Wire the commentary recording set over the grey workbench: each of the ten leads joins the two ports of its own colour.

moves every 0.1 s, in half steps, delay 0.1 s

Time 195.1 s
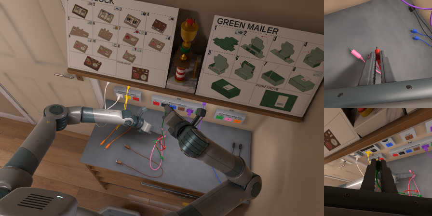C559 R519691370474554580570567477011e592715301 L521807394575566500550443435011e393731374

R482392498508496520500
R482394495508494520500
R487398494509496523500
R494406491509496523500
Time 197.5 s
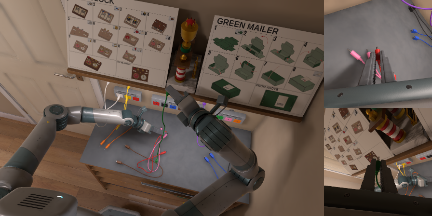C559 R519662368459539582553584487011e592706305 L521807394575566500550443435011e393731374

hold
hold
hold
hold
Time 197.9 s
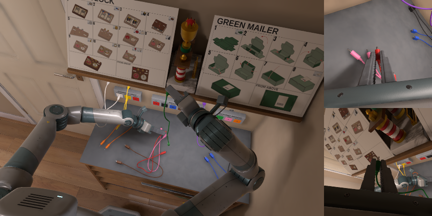C559 R519662368459539582553584487011e592706305 L521807394575566500550443435011e393731374

hold
hold
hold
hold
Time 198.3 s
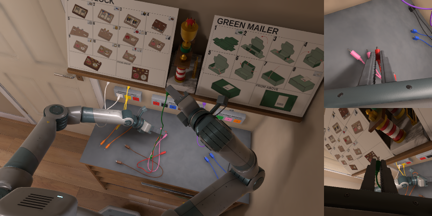C559 R519662368459539582553584487011e592706305 L521807394575566500550443435011e393731374

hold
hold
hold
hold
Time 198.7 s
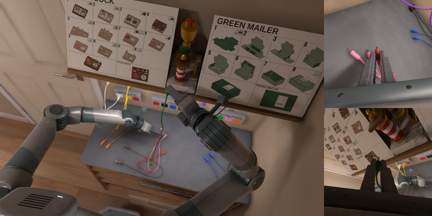C559 R519662368459539582553584487011e592706305 L521807394575566500550443435011e393731374

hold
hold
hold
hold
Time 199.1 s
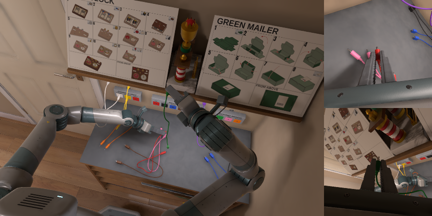C559 R519662368459539582553584487011e592706305 L521807394575566500550443435011e393731374

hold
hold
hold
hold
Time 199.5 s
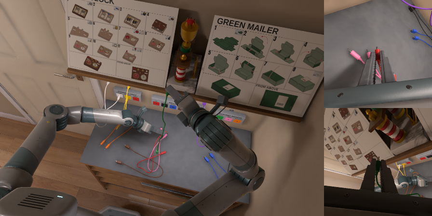C559 R519662368459539582553584487011e592706305 L521807394575566500550443435011e393731374

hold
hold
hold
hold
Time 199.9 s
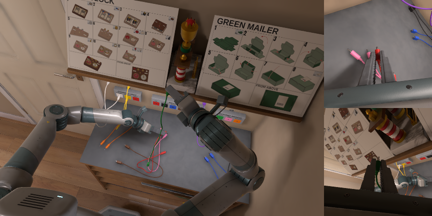C559 R519662368459539582553584487011e592706305 L521807394575566500550443435011e393731374

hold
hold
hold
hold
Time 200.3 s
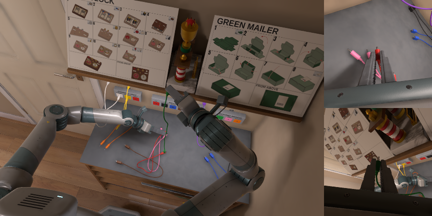C559 R519662368459539582553584487011e592706305 L521807394575566500550443435011e393731374

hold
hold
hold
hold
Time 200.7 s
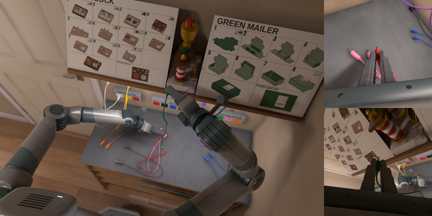C559 R519662368459539582553584487011e592706305 L521807394575566500550443435011e393731374

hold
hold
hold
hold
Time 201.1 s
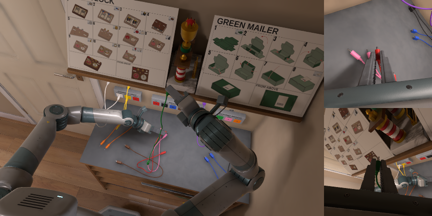C559 R519662368459539582553584487011e592706305 L521807394575566500550443435011e393731374

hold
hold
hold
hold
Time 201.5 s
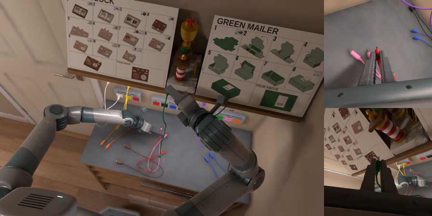C559 R519662368459539582553584487011e592706305 L521807394575566500550443435011e393731374

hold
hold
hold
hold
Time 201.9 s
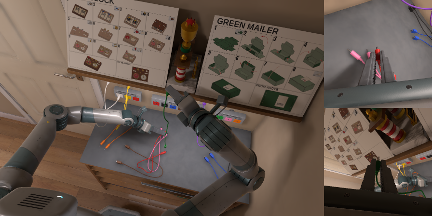C559 R519662368459539582553584487011e592706305 L521807394575566500550443435011e393731374

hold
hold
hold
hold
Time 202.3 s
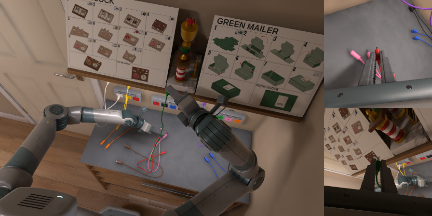C559 R519662368459539582553584487011e592706305 L521807394575566500550443435011e393731374

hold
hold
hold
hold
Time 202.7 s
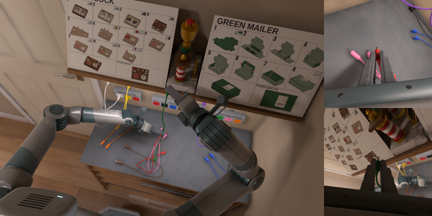C559 R519662368459539582553584487011e592706305 L521807394575566500550443435011e393731374

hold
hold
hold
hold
